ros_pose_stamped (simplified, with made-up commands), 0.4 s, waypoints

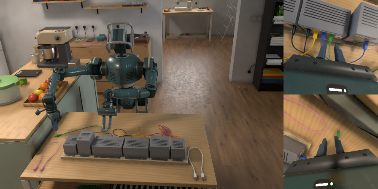R 593 -378 88, 7 2 -100, -73 -68 -6, 25. L 621 -24 119, 55 -2 -84, -2 -100 1, 25. Base. Camera 1986 354 1020, -89 -10 -44, -9 100 -4
right_pose: {position: {x: 0.5933, y: -0.3776, z: 0.0883}, orientation: {x: -0.917, y: 0.397, z: -0.027, w: 0.023}}
right_gripper: {position: 0.0247}
left_pose: {position: {x: 0.6214, y: -0.0236, z: 0.1192}, orientation: {x: 0.958, y: -0.008, z: 0.286, w: 0.007}}
left_gripper: {position: 0.0247}
base: {forward: 0.0000, left: 0.0000, turn_left: 0.000}

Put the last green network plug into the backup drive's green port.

right_pose: {position: {x: 0.5815, y: -0.3970, z: 0.0806}, orientation: {x: -0.895, y: 0.446, z: 0.006, w: 0.007}}
left_pose: {position: {x: 0.6215, y: -0.0236, z: 0.1187}, orientation: {x: 0.959, y: -0.010, z: 0.283, w: 0.007}}
base: {forward: 0.0000, left: 0.0002, turn_left: 0.000}
